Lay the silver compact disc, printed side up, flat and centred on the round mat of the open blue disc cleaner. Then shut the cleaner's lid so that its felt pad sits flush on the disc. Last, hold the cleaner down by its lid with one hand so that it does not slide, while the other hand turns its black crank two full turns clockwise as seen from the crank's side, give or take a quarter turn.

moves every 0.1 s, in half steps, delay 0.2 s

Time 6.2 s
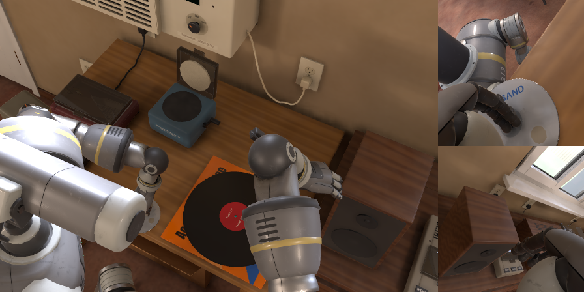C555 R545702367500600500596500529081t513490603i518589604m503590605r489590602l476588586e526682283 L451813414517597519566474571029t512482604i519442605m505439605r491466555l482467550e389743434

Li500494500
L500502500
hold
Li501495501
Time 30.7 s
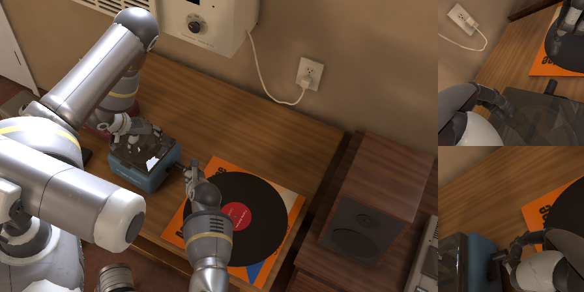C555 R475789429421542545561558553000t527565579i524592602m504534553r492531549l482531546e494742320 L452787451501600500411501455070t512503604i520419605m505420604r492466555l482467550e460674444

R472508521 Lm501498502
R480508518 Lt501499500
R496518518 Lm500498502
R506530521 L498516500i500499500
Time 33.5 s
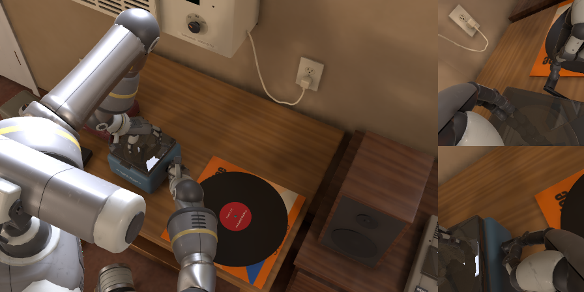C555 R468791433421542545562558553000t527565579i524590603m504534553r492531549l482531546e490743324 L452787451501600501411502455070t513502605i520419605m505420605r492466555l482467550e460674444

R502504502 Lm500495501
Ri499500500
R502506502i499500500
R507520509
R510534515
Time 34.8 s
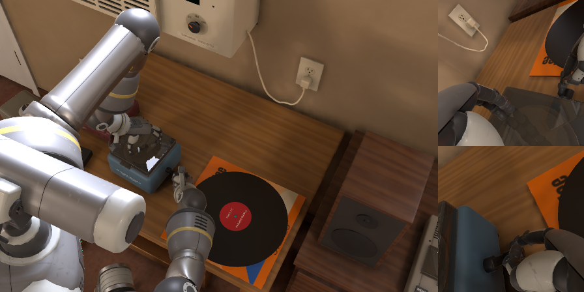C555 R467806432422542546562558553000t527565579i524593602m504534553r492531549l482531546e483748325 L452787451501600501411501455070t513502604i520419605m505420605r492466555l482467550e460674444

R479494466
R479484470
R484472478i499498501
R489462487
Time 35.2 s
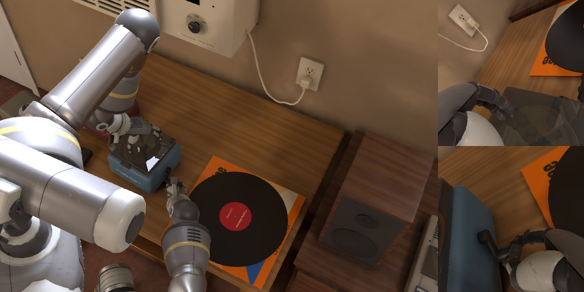C555 R463806425422542546562558553000t527565579i524594601m504534553r492531549l482531546e487751316 L452787451501600501411501455070t513502604i520419605m505420605r492466555l482467550e460674444

R496458498i500497501 Lm500494501
R501458506
R508458517
R515462526
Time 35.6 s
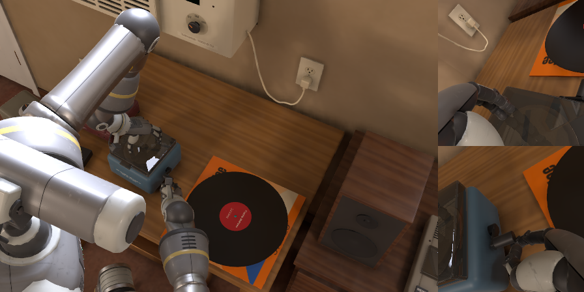C555 R461797422422542546562558553000t527565579i523592602m504534553r492531549l482531546e490750313 L452787451501600501411501455070t513502604i520419605m505419605r492466555l482467550e460674444

R521470532i501499500 Lt501501501
R522482537
R524494539i502501500
R524508539 Lt500502500i500501501m500497501
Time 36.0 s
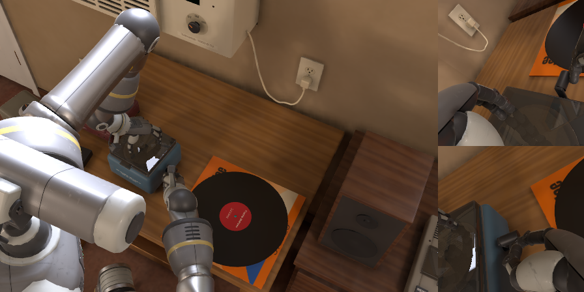C555 R464790427422542546562558553000t527565579i523589603m504534553r492531549l482531546e492746318 L452787451501600501411501455070t513502605i520419605m505420605r492466555l482467550e460674444

R523520535i502503499 Lt500497500i500503500m500502500r500500499
R519528528 Lt500492500i500506500m500505500r500500497l500500498
R510522517i500503499 L498518500t500489500i500506500m500506500
Lt500488501l501500498
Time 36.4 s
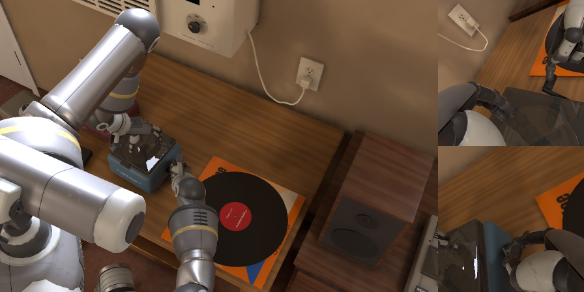C555 R469792435421542545562558553000t527565579i525590602m504534553r492531549l482531546e489743326 L452787451501600501411501455069t512502605i520421606m505420605r492466555l482467550e460674444

R502502502 Lt500489501i500503501m500505501r500500498l501499498
Ri499501500 Lt500492501i500502501m500503501r500500498
Lt501494501i500501501m500502501r500500498l500500498
Ri499501500 Lt501496500m500501501r500499498l500500498
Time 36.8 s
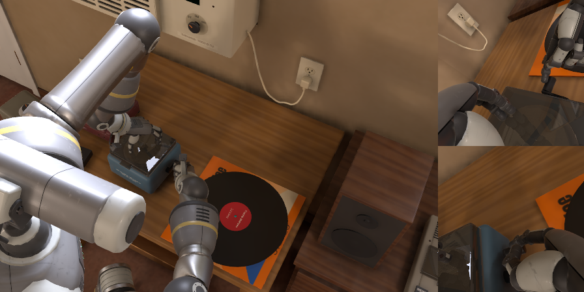C555 R469794436422542546562558553000t527565579i525592602m504534553r492531549l482531546e488743327 L452787451501600500411501455068t512502605i520422606m505421604r492466551l483466546e460674444

R502504502i499501500 L498520502t500497500i500499500r500499499l500500499
R504506504 Lt501495501i500501500r500499500
Ri499502499 Lt500496501i500500499l500500501
Ri498500499 Lt500497501r500500501
Li500499500m500500501r500500501l500500501
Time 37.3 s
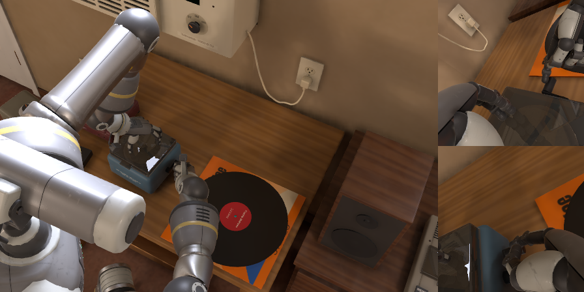C555 R470794436422542546562558553000t527565579i525593602m504534553r492531549l482531546e487743327 L452787451501600500411501455068t512502605i520422606m505421605r492465550l482466545e460674444

L498518500t500498500r500501502l500500502
R502500500i499500500 L496514500
R506494499 L496508500498498500500i500499500r500501502l500501502
R517486492 L489502487492494495500t500499500i500499500m500500501
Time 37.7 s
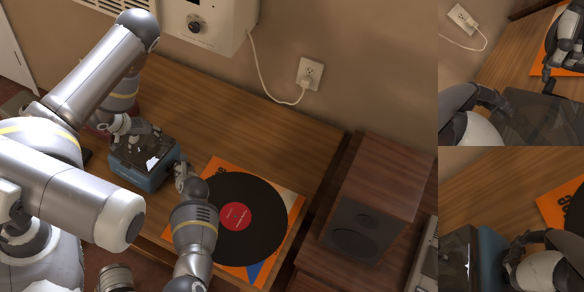C555 R470794436422542546562558553000t527565579i524593601m504534553r492531549l482531546e488743327 L452787451501600500411501455069t512502605i520421606m505420604r492466552l482466547e460674444

R528474483i500500501 L477498467486486484500e448504533
R531458473i501500501 L465496448478478476500r500500501e408510553
R528442465 L457496435473474469500t501501500i500499500m500499500r500500502l500500501e385526556
R518426462i501499500 L453500427470472465500m500499500e376546551
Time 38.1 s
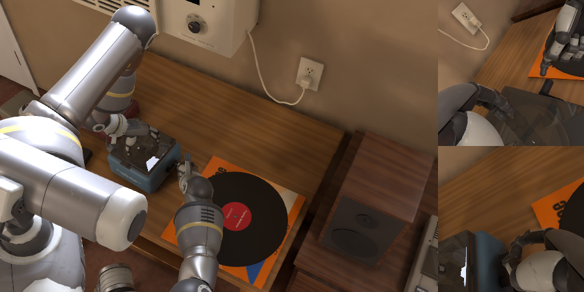C555 R474790434422542546562558553000t527565579i523593602m504534553r492531549l482531546e494742322 L449787446509599494414504448068t512501605i520420606m505420605r492466553l482467548e450674450

R510414461e557464458 L452502425470470465500l501500501e347554544
R500422466e552462465 L453506429470470465500e316558531
R499440474 L458514437470470465500e302564507
R498464484 L467530452470470465500l500500501e301574479
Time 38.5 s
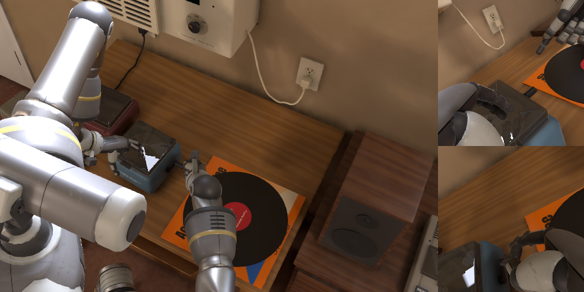C555 R478772425422543546562558553000t527565579i524592602m504534553r492531549l482531546e505735313 L439786429540589477432512428070t513502605i520419606m505419605r492466555l482467549e418685459

R501484494 L477550471471472467500e314584450
L485564488475478473500e353582440
L498566504480482480500m498500500e405578444
L509548513485488486500m499500500e450552463
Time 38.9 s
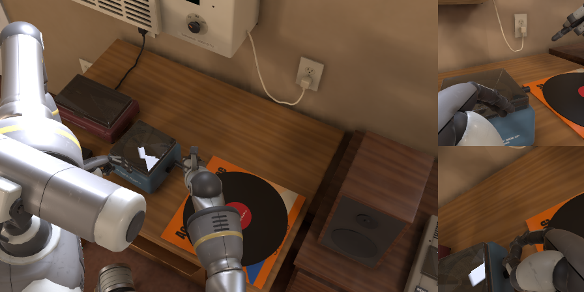C555 R477767423422542546562558553000t527565579i524592602m504534553r492531549l482531546e507733311 L435795421565570472451511414070t513502605i520419606m506420605r492466555l482467550e380702450

L512528519
L514514524
L519506530m500497500
L526504537m499494499
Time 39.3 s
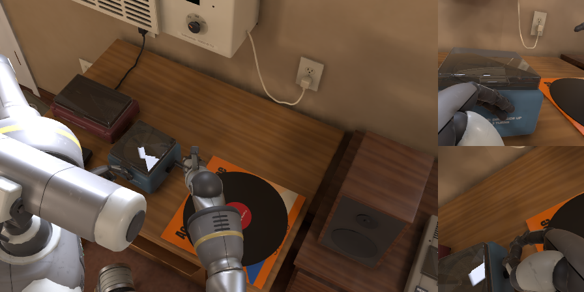C555 R477767423422542546562558553000t527565579i524592602m504534553r492531549l482531546e507733311 L436801423571564471456508411068t513502605i520419606m506423606r492466555l482467550e373709445

L530502543m499493499
L531502548m499492499
L531500548m499491499
L531500548m499490499
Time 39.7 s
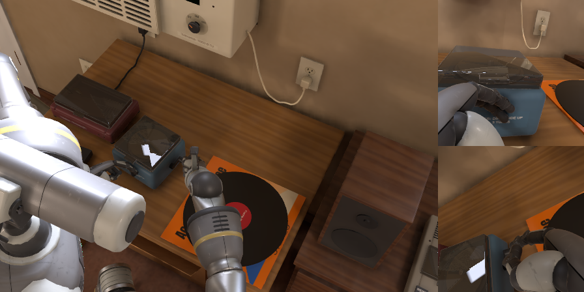C555 R477767423422542546562558553000t527565579i524592602m504534553r492531549l482531546e507733311 L440802430571564472457508410067t513502605i520419606m506424606r492466555l482467550e376708447

L531500546m499489498
L531498546m500488498
L531498546m500487498
L531500548502500500500
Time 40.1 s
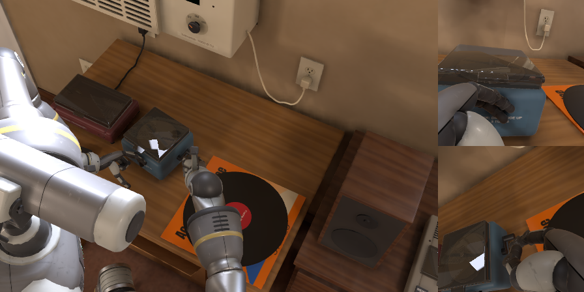C555 R477767423422542546562558553000t527565579i524592602m504534553r492531549l482531546e507733311 L446802438571564471456508410068t513502605i520419606m505424606r492466555l482467550e379707449

L531500548m501487498
L531498548m501486498
L531498546500500500500m501486498
L531498546
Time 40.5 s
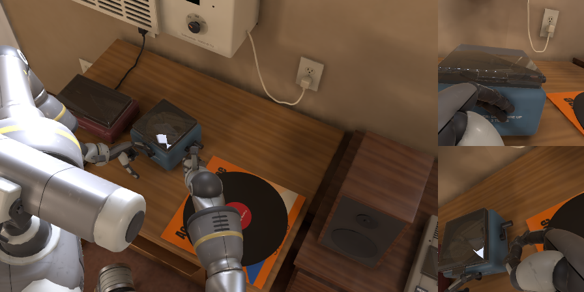C555 R477767423422542546562558553000t527565579i524592602m504534553r492531549l482531546e507733311 L452802448571565471457508410069t513502605i520419606m505421605r492466555l482467550e381707450

L531498546
L531498548
L531498548
L531498546
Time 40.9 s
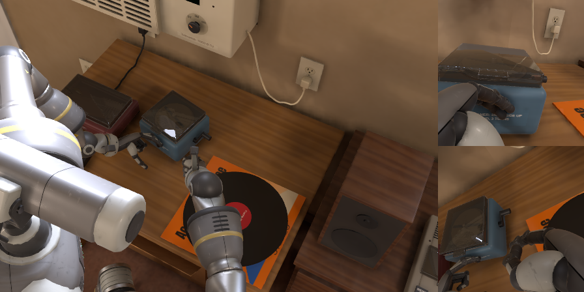C555 R477767423422542546562558553000t527565579i524592602m504534553r492531549l482531546e507733311 L457802455571565471457508410070t513502605i520419606m506419605r492466555l482467550e382708450

L528498541
L524498535
L519496528m500491499
L510496515
